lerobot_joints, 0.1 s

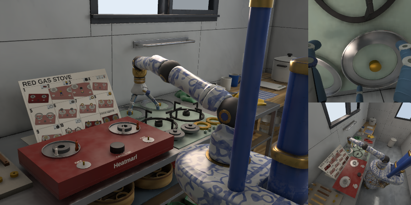R joints 2 71 -38 35 35 81 -68, 689 -147 34, -1 -1 -100, 71 70 -2, 142, tips 0 -97 135, 82 47 139, -82 47 139. Torso joints 463. Base. Camera -424 904 576, 66 -69 -31, -71 -70 4
{"j1.pos": 2.2, "j2.pos": 70.6, "j3.pos": -37.7, "j4.pos": 35.5, "j5.pos": 34.7, "j6.pos": 81.0, "j7.pos": -67.9, "grip.pos": 100, "thumb_x.pos": 0.0, "thumb_y.pos": -97.4, "thumb_z.pos": 135.3, "index_x.pos": 82.1, "index_y.pos": 47.2, "index_z.pos": 138.7, "middle_x.pos": -81.8, "middle_y.pos": 47.3, "middle_z.pos": 139.1, "t1.pos": 463.5, "forward.pos": 0.0, "left.pos": 0.0, "turn_left.pos": 0.0}

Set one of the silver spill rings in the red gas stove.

{"j1.pos": 1.9, "j2.pos": 70.8, "j3.pos": -37.5, "j4.pos": 36.7, "j5.pos": 34.7, "j6.pos": 79.7, "j7.pos": -68.2, "grip.pos": 100, "thumb_x.pos": 0.0, "thumb_y.pos": -98.4, "thumb_z.pos": 135.4, "index_x.pos": 86.0, "index_y.pos": 49.9, "index_z.pos": 135.5, "middle_x.pos": -85.7, "middle_y.pos": 49.0, "middle_z.pos": 135.9, "t1.pos": 463.5, "forward.pos": 0.0, "left.pos": 0.0, "turn_left.pos": 0.0}
